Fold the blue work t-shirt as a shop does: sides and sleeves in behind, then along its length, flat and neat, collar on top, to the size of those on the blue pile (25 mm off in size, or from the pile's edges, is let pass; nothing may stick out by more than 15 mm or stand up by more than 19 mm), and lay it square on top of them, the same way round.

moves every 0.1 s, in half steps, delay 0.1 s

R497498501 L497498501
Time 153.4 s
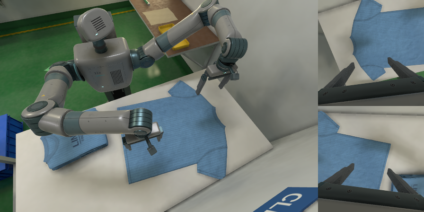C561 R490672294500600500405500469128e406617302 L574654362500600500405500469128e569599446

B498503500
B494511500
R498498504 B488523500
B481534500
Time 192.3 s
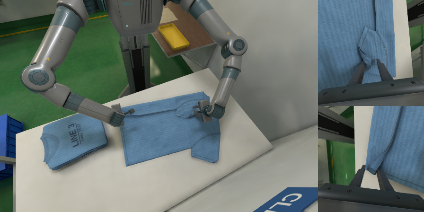C561 R443723361485584552522554419044e389614341 L574723366489590543476456586044e603622408

R503508495455500486500 L501506494463500490500
R503508495455500486500 L501508494464500490500
R503508495454500485500e462494512 L502508492464500490500
R506506489454500485500e457512518 L502508488463500490500e531488536
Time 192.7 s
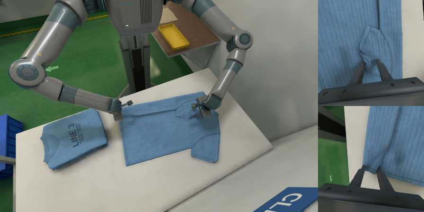C561 R443725360491595529525531408044e383608342 L574724365494597524474475593044e611619416

R507508483455500486500e460522520 L505506482464500490500
R508506475461500489500 L506504476468500492500
R511504470469500491500 L506504471475500496500
R511502465480500494500 L509502466484500496500
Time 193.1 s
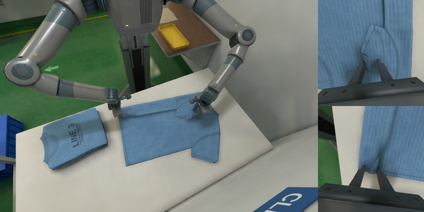C561 R444726357498600506527507404044e376610345 L575726362499600505474495596044e616618421

R511500461 L510502460
R511500456 L511500456
R512500455 L512498455
R514498455 L512498455
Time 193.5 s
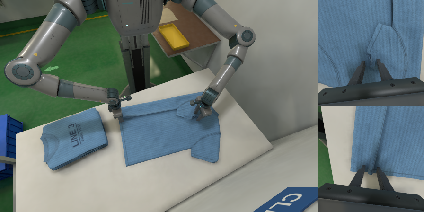C561 R446726351500600500527500404044e376611345 L577726355500600500473500596044e615618421

R514496455 L511496456
R514488455 L514488455
R512478455 L514478455
R512462455 L512462455
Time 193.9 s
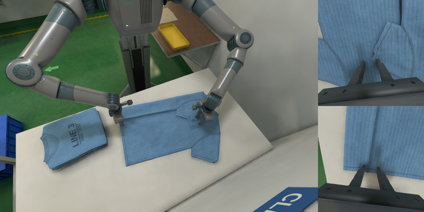C561 R449725342500600500527500404044e379609344 L579725347500600500473500596044e611618416

R511452458e510466489 L513450457
R509458469e507466490 L507456470
Re508480493
hold
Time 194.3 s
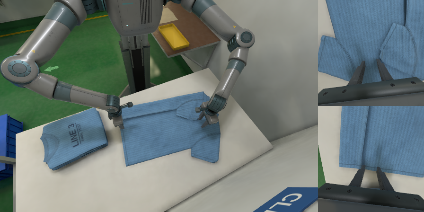C561 R450719337500600500527500404044e379605343 L581719342500600500474500596044e610616414

L500496500
hold
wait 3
R502498505 L503498508500498500500 B501500499
R506498510500498500500 L505498516 B503500496
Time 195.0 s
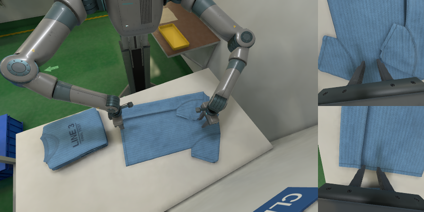C561 R450719336500600500527500404044e380604342 L581719341500600500473500596044e610616413

R511498513500496500500 L510498528500496500500e514494516 B506500493
R516498517500494500500 L514498539500496500500e521492524 B509501490
R519498519500494500500 L520498549500494500500e529490535 B511501487
R523498525500492500500 L523498559500492500500e532494542 B513501484
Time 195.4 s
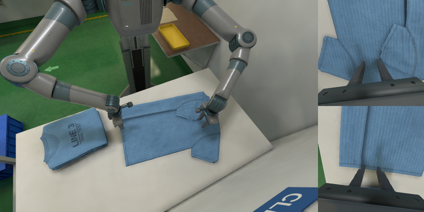C561 R450719336500600500527500404044e379604341 L581719340500600500474500596044e613614410

R527498530500492500500 L527500570500492500500e539492552 B514501483
R530500534500490500500 L528498576500490500500 B515501482
R532500534500490500500 L528498580500490500500 B516501481
R533498535500490500500 L530498581500490500500 B516501480
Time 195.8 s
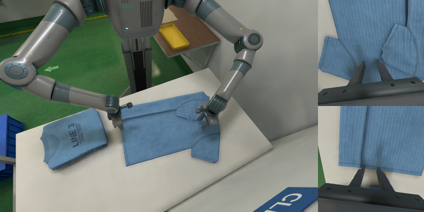C561 R450719336500600500526500404044e378605339 L580719340500600500474500597044e618613407

R533498533498490499500 L528498580502490501500 B516501481
R533498533498490499500 L529498578502490501500 B515500481
R529498531500490500500 L527498575502490501500 B515500483
R525498529500492500500 L523498568500492500500 B513501484
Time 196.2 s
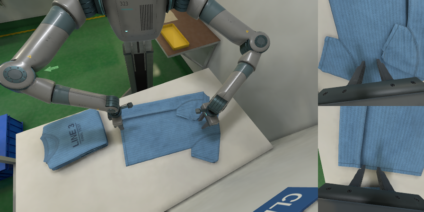C561 R450719335500600500526500403044e377607336 L580719339500600500474500597044e624612401

R523498525500492500500 L521498560500492500500 B511501487
R520498522500494500500 L519498550 B509501489
R517498520 L515498541500494500500 B507500492
L509498527 B504500495
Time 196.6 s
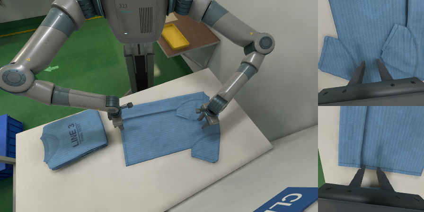C561 R450719335500600500527500404044e377608335 L581719340500600500473500596044e627611400

R504500509500498500500 L502498517
R500498504
hold
hold
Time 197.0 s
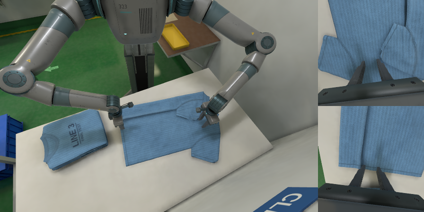C561 R451719336500600500527500404044e377608334 L581719341500600500473500596044e628611400

hold
hold
hold
hold
